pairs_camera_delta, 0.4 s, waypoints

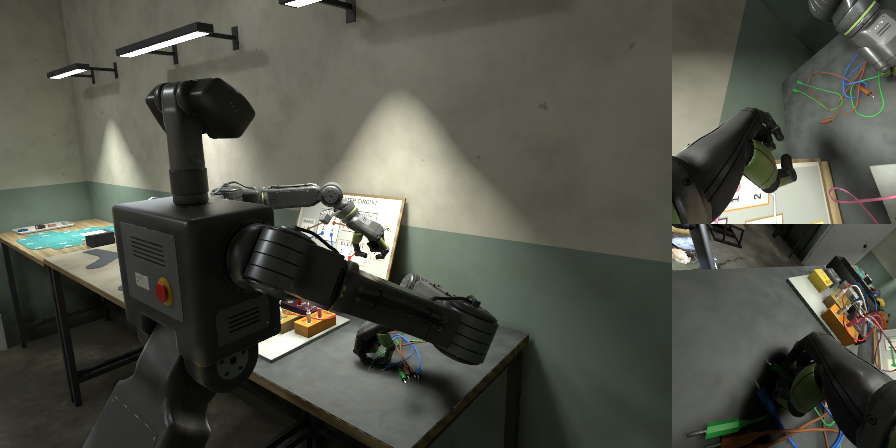R 91 342 1098, 5 98 21, -93 -4 38, 1, tips 18 33 106, 19 54 107, 7 44 65, -10 41 58, -22 40 52. L 104 102 1309, 13 89 43, -92 -5 38, 12, tips 17 -28 106, 18 -67 108, 6 -43 74, -10 -40 66, -22 -39 60. Base. Camera 564, -4 -98 -21

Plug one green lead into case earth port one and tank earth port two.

R: position x=+0 y=-30 z=-5 rotation rx=+0.3 ry=-0.1 rz=+0.3 grip=-1 thumb thumb_x=+0 thumb_y=+5 thumb_z=-3 index index_x=+2 index_y=-9 index_z=-5 middle middle_x=+0 middle_y=+1 middle_z=-2 ring ring_x=-1 ring_y=+1 ring_z=-2 little little_x=+0 little_y=+1 little_z=-1 | L: position x=+0 y=+0 z=+0 grip=+1 thumb thumb_x=+0 thumb_y=+0 thumb_z=+0 index index_x=+0 index_y=-1 index_z=-1 middle middle_x=+0 middle_y=+0 middle_z=+0 ring ring_x=+0 ring_y=+0 ring_z=+0 little little_x=+0 little_y=+0 little_z=+0 | base forward=+0 left=+0 turn_left=+0.0
